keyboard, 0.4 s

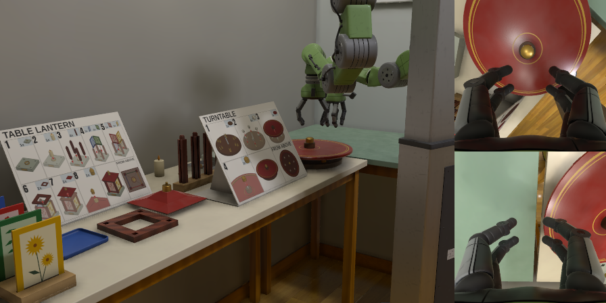R 456 382 2171, 0 100 0, -59 0 -81, 42, tips 18 -29 147, 18 29 147, -18 29 146, -18 -29 146. L 327 340 1977, 0 100 1, 99 0 -15, 59, tips 19 38 146, 18 -37 146, -18 -37 147, -18 37 147. Base. Camera 514, 0 22 97, 100 2 0

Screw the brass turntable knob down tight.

L> d3 r30 s29 q11
